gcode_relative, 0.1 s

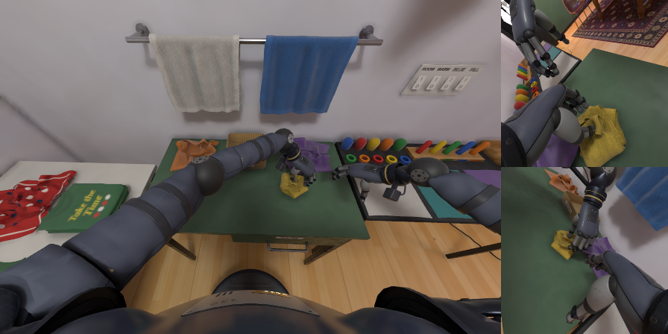R 438 -351 933, 0 0 -100, 79 62 0, 96, tips 15 -12 123, 21 106 124, 4 107 126, -13 107 122, -28 104 102. L 511 -208 863, 0 0 -100, 33 94 0, 35, tips 15 -21 124, 21 -72 125, 4 -71 125, -13 -71 122, -28 -74 110. Base. Head 0 52. Camera 125 0 1456, 62 0 -79, 0 -100 0

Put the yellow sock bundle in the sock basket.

T2 G91 G1 X0.1 Y0.6 Z0.0 A0.0 B0.0 C0.4 S37.3
T2 M100 (middle) -0.2 1.0 0.2
